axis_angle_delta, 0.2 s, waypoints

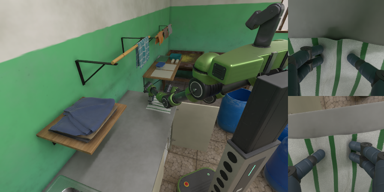R 620 111 926, 0 0 -100, -74 67 0, 42, tips 0 -28 144, 12 31 145, -12 30 145. L 747 249 926, 0 0 -100, 74 -67 0, 42, tips 0 29 144, 12 -30 146, -12 -30 146. Base. Camera -416 706 1838, 79 -26 -56, -34 -94 -5

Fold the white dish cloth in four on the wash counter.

right position: 0.0 -0.1 -0.2; rotation: -0.86 -0.50 -0.07 0.3; gripper: 1.4; thumb: 0.0 1.5 -0.4; index: 0.0 -1.2 -0.2; middle: 0.0 -1.2 -0.2
left position: 0.0 0.0 -0.2; rotation: -0.97 -0.25 -0.07 0.2; gripper: 1.6; thumb: 0.0 -1.4 -0.4; index: 0.0 1.2 -0.2; middle: 0.0 1.2 -0.2
base: 0.0 0.0 0.0
